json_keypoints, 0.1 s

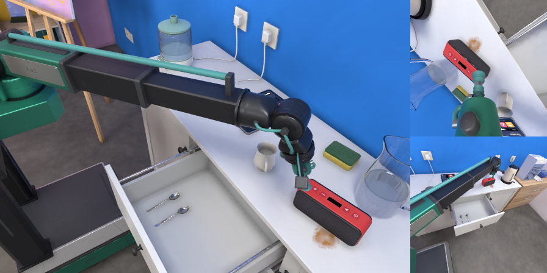R 546 -844 967, 19 -31 -93, -86 40 -32, 40. Camera 119 -1085 1535, 39 62 -69, 85 -53 0
{"arm": {"points": [522.3, -807.0, 1078.3, 571.4, -856.6, 976.2, 519.9, -832.3, 957.3]}}

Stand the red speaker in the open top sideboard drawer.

{"arm": {"points": [567.0, -830.1, 1066.3, 611.4, -873.0, 959.2, 559.5, -847.1, 944.0]}}
